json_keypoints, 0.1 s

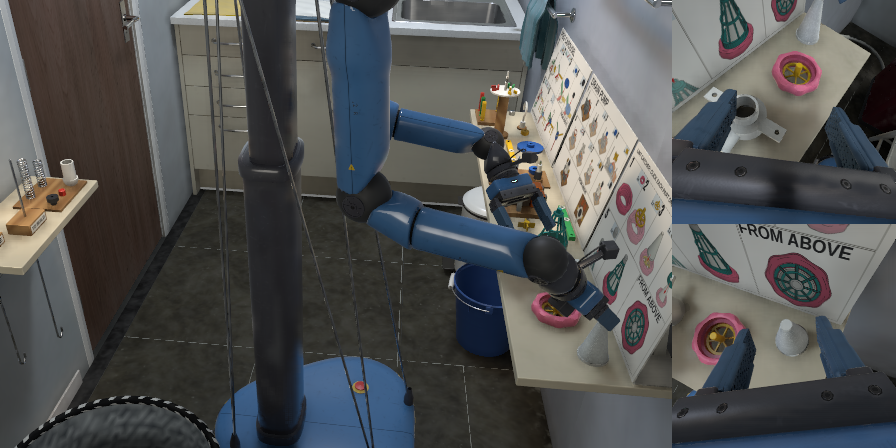R 523 -236 923, 60 38 -71, 53 -85 0, 64. L 442 37 918, 44 -71 -56, -85 -53 0, 94. Base. Camera 147 -1222 1689, -9 84 -53, 99 12 2
{"right": {"points": [451.3, -281.7, 1007.7, 500.7, -200.5, 923.1, 545.6, -272.1, 922.8]}, "left": {"points": [389.5, 121.9, 984.9, 393.3, 7.3, 917.7, 490.4, 67.2, 917.9]}, "base": [0.0, 0.0, 0.000]}

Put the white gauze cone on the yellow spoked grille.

{"right": {"points": [459.0, -278.5, 988.4, 508.4, -197.4, 903.8, 553.3, -269.0, 903.5]}, "left": {"points": [390.1, 121.5, 984.7, 393.9, 7.0, 917.5, 490.9, 66.9, 917.6]}, "base": [0.0, 0.1, 0.000]}
